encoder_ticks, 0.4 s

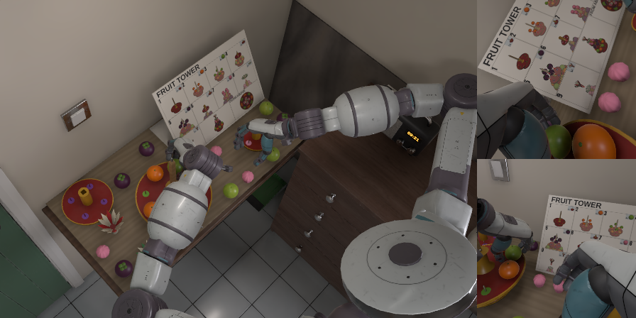R joints 122 70 -113 126 -123 40 -99, 636 -198 178, 0 44 -90, 100 -1 -1, 62, tips 21 17 153, 30 99 155, 5 100 155. L joints 85 26 -70 101 30 -82 31, 781 -10 116, 18 32 -93, -87 50 0, 56, tips 22 -20 153, 30 -97 155, 5 -96 154. Torso joints 491. Base. Camera 193 463 1577, 28 -39 -88, -70 -71 9
3438,2843,761,3482,648,2503,926,62,21,17,153,30,99,155,5,100,155,3017,2338,1247,3192,2386,1112,2396,56,22,-20,153,30,-97,155,5,-96,154,491,0,0,2048

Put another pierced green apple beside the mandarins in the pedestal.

3440,2826,767,3509,578,2628,1028,63,21,16,153,30,99,155,5,100,155,3051,2340,1259,3204,2419,1084,2389,56,22,-20,153,30,-96,155,6,-95,154,490,0,0,2048
